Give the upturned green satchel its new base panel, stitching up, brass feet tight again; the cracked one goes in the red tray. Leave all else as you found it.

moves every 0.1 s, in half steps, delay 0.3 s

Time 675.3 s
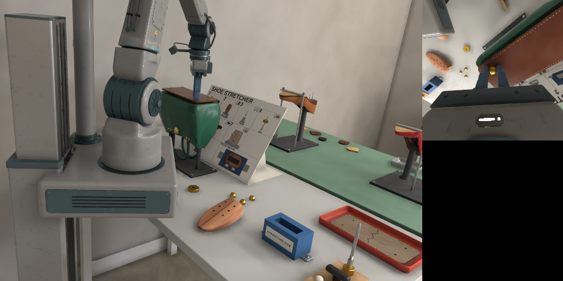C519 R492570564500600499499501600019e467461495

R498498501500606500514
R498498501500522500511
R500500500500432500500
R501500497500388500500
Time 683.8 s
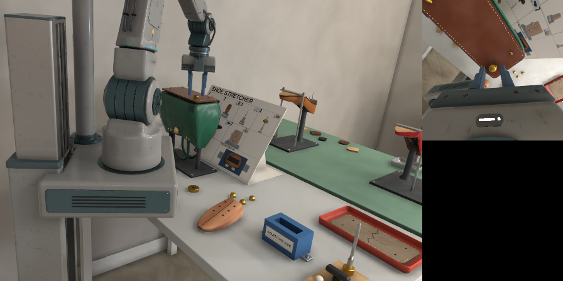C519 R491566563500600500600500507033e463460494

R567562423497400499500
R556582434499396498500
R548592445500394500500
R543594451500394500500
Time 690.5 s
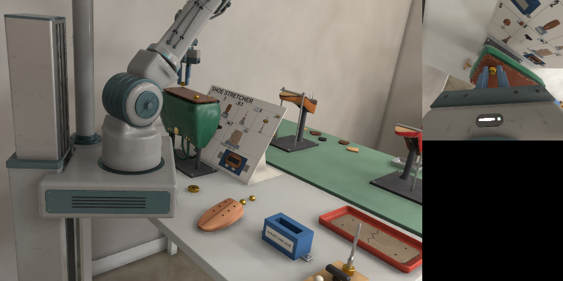C519 R477567603500600500597500476018e500485521

R500508500
hold
hold
R499506498501550502500
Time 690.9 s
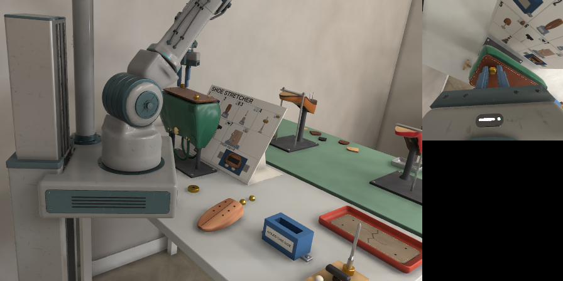C519 R477569603500600500597500476018e500486521

R499506498501600502500
R499506498500620500500
R499504498500622500500
R499504498500624500500
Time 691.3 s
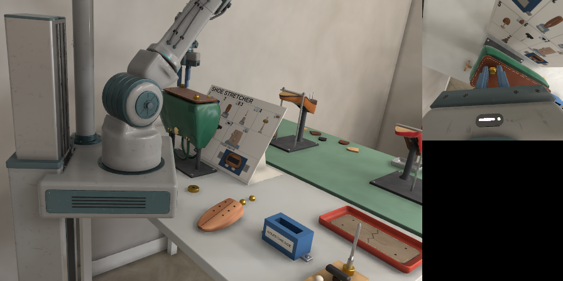C519 R477569603500600500596500473018e499485521

R499504498501624502500
R499504498501624502500
R499504498500624500500
R500504500500624500500
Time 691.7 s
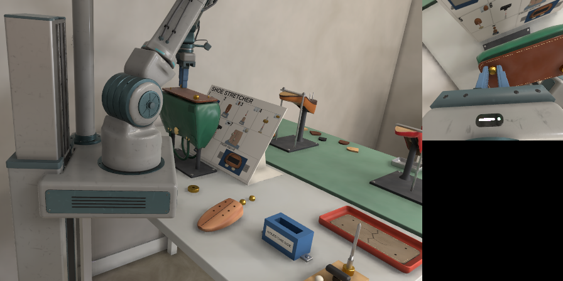C519 R477569603500600500531500405018e491481521

R500504500501624502500
R500504500500624500500
R500504500500624500500
R500504500502622499500
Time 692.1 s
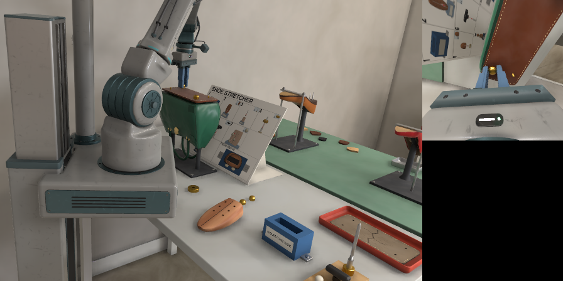C519 R477569603500600500445500417018e484478521

R500504500502622499500
R500504500501624502500
R500504500501624502500
R500504500500624500500
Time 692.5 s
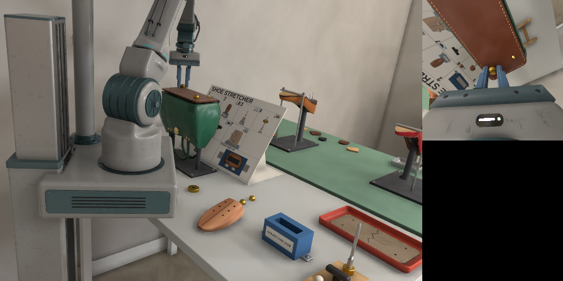C519 R477569603500600500400500491018e477476522

R500504500500624500500
R500504500503624501500
R500504500503624501500
R500504500500624500500
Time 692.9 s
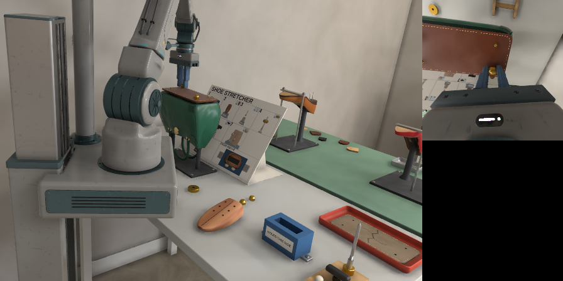C519 R476569603500600500431500572018e471475522

R502504499500624500500
R501504497503624501500
R501504497500608500515
R501504497500524500512
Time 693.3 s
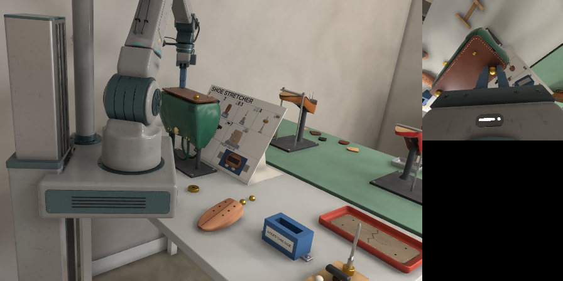C519 R476569603500600500502500600018e465475523

R500500500502434499500
R500496500500388500500
R500498500499378498500
R500500500499378498500
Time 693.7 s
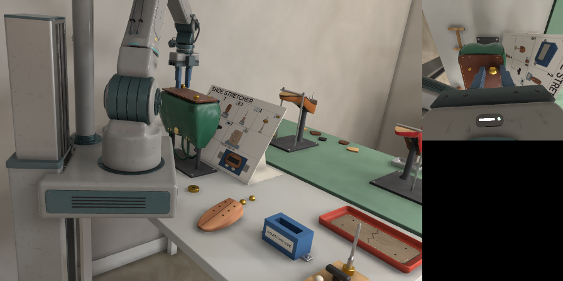C519 R476570603500600500568500574033e462475524

R500500500500378500500
R500500500500378500500
R500500500500378500500
R500500500497378499500
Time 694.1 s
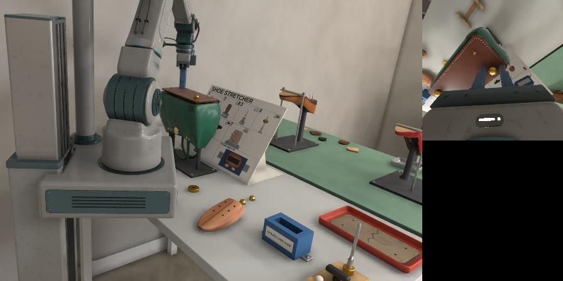C519 R476570603500600500500500600030e467475523

R501500497497378499500
R500500500500378500500e523502498
R500500500500378500500
R500500500499378498500
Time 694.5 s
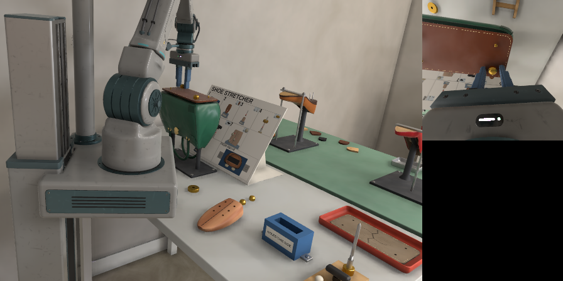C519 R476570603500600500416500554030e473475522

R500500500499378498500
R500498500500378500500
R499498498500378500500
R502500499499378498500
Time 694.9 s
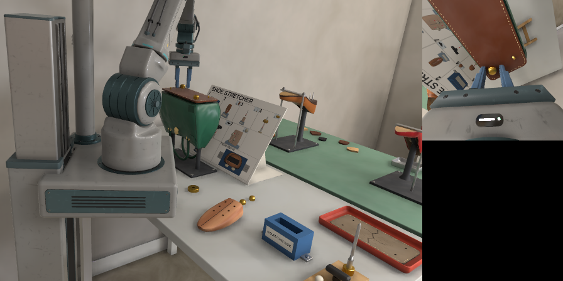C519 R476570603500600500405500467030e479476522

R500502500499378498500
R500500500497378499500
R499500498497378499500
R500500500500378500500
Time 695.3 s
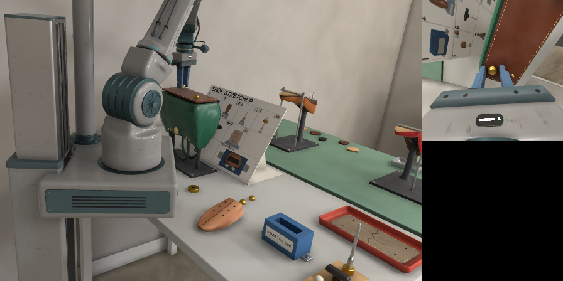C519 R477569603500600500467500406030e486478521

R500500500500378500500
R502500499500378500500
R500500500500386500500
R499500498500428500500
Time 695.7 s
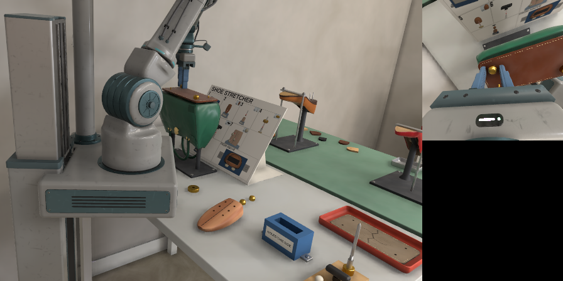C519 R476569603500600500553500415030e493481521

R499500498500472500500
hold
R500500500
R500500500500510500470
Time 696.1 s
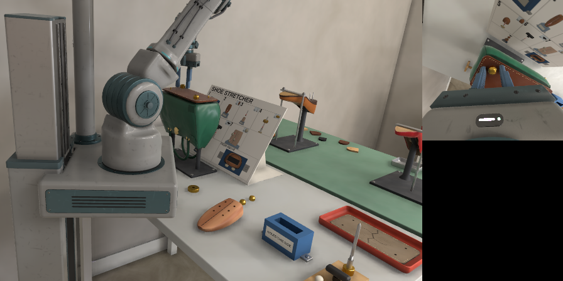C519 R477569603500600500597500474030e500485521

R500500500500552500500
R500500500500596500500
R500500500500618500500
R500500500501622502500
